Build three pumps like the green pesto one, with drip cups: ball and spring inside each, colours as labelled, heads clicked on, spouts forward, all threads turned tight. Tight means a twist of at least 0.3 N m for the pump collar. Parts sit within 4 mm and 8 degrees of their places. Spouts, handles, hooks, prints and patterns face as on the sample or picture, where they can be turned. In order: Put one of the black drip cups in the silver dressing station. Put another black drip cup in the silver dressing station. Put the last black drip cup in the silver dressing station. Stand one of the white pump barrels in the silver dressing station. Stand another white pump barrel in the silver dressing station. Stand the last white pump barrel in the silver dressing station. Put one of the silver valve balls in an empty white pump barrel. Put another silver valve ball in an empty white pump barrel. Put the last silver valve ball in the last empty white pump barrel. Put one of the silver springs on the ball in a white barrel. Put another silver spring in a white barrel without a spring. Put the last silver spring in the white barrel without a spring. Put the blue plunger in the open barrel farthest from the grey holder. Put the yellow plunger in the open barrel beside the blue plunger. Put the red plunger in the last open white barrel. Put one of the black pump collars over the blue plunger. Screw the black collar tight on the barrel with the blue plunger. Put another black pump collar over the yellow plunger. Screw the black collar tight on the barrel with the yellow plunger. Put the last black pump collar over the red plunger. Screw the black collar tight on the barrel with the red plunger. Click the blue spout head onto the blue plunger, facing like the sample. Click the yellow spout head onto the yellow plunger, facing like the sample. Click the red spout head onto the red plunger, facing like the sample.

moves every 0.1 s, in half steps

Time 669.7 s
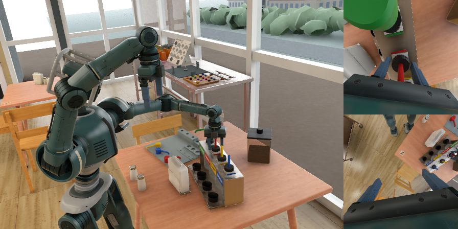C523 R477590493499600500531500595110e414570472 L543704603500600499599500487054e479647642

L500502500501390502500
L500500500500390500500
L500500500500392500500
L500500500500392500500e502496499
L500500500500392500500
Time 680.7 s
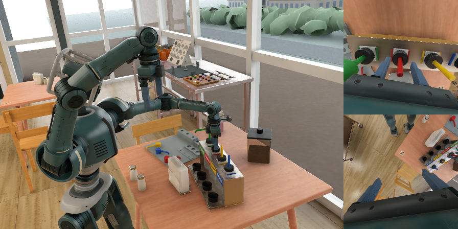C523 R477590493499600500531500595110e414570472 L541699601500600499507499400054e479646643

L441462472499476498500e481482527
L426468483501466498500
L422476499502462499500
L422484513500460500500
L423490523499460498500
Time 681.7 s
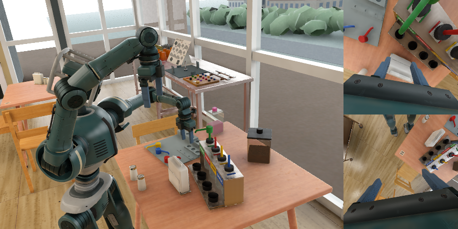C523 R477590493499600500531500595110e414569472 L504691609504600502566499425054e454640665

L437514553502462499500
L441516554502462499500
L441518554502460499500
L444518555502460499500e421486522
L444520557502462499500e417488517
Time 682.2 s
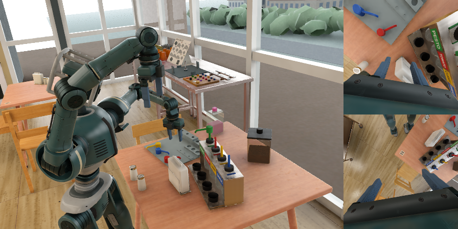C523 R477590493499600500531500595110e414570472 L488695623504600505589499454054e433635673

L447522558502462501500
L447524558502462501500
L449526559502460499500
L452526561502462499500
L454528560502462501500
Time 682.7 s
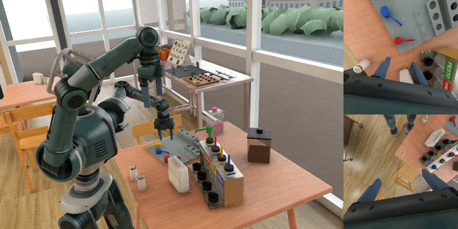C523 R477590493499600500531500595110e414570472 L474702639502600508599499487054e412630674

L456532561502460501500e441486493
L458534561504460501500e450490492
L460534560504462501500e451490492
L462536562502462501500
L465540563502462501500
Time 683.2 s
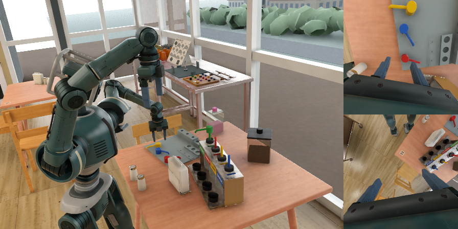C523 R477590493499600500531500595110e414570472 L463711655498599510597500523054e399627672

L469544562502462501500
L472548561502460501500
L478552559502460501500e499512502
L484556557502464501500e510522505
L497560551502472499500
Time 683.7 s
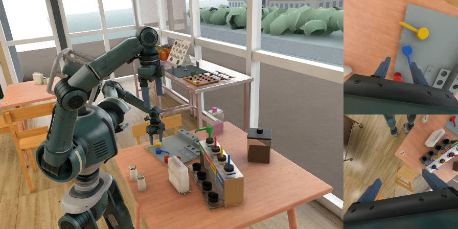C523 R477590493499600500531500595110e414570472 L456724671493599511583500556054e398629672

L505558544502482499500
L507542529
L506522513500498500500
hold
hold
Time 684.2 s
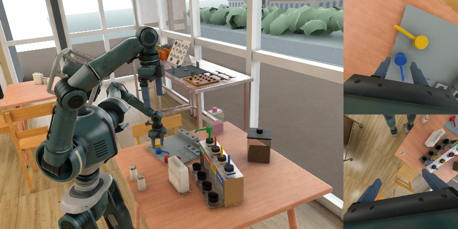C523 R477590493499600500531500595110e414570472 L457734678492599510578500562054e404631673

L500500500
hold
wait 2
L500510500500498500500
L501520502
L501534502
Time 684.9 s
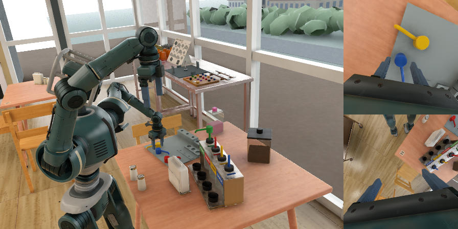C523 R477590493499600500531500595110e414570472 L457736678492599510578500563054e405632674

L500542500501500502489
L500538500e522518504
L500528500e513514502
L500518500e509506501
Le511500501
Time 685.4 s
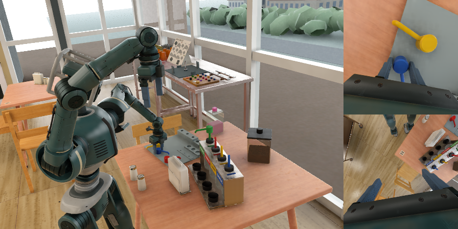C523 R477590493499600500531500595110e414570472 L457744678491599511578500563043e411635674

hold
L498502501
L498502501
L500500500500500500487
hold
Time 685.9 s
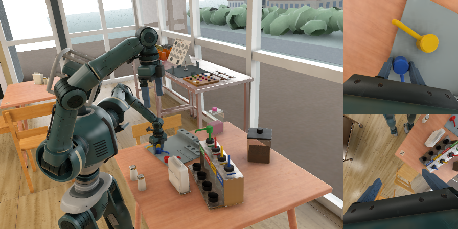C523 R477590493499600500531500595110e414569472 L457745678491599511578500563041e412635674

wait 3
L500500500500500500492
hold
hold
L500482500
L502462499
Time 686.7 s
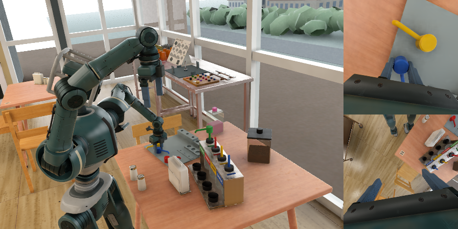C523 R477590493499600500531500595110e414569472 L457742678491599511578500563036e411635674

L506432492500508500500
L514410483500518500500e451478492
L521406473500528500500e460482491
L529414464500534500500
L535422458500538500500
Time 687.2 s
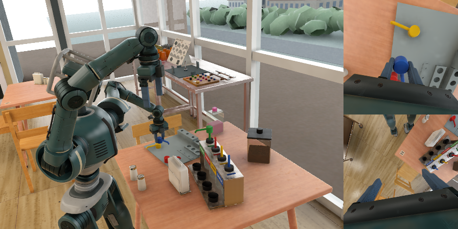C523 R477590493499600500531500595110e414570472 L463720671494599512589500545036e401629673

L539428450500540500500
L544434445500540500500
L545440442500540500500e523508506
L549446441500538500500
L550448439500538500500
